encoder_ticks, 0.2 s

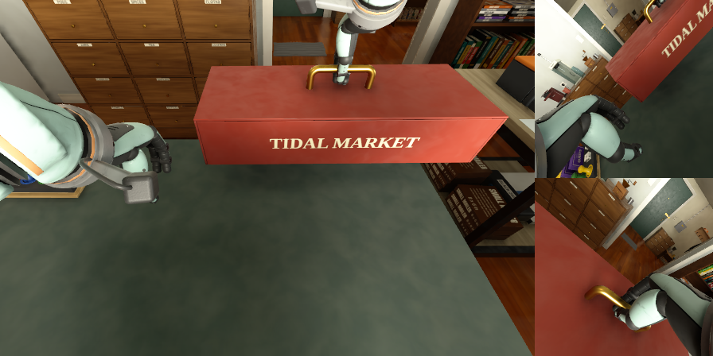R joints 141 56 -102 87 -116 86 -134, 658 -118 211, -1 0 -100, 99 -17 -1, 0, tips 12 38 102, 18 42 105, 4 37 103. L joints 101 72 -48 139 113 -122 128, 480 147 157, 8 -1 -100, -100 1 -8, 35, tips 13 -15 104, 18 -63 106, 4 -63 106. Torso joints 93. Base. Head 0 28. Camera 268 1 401, 66 0 -75, 0 -100 0
3653,2685,889,3039,732,3021,522,0,12,38,102,18,42,105,4,37,103,3193,2873,1498,3628,3332,657,3501,35,13,-15,104,18,-63,106,4,-63,106,93,0,0,2048,2049,2366

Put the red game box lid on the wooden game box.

3654,2684,889,3038,732,3023,521,0,17,68,83,16,21,94,5,24,94,3192,2873,1499,3629,3331,658,3501,35,13,-16,104,18,-63,106,4,-63,106,93,0,1,2048,2049,2366
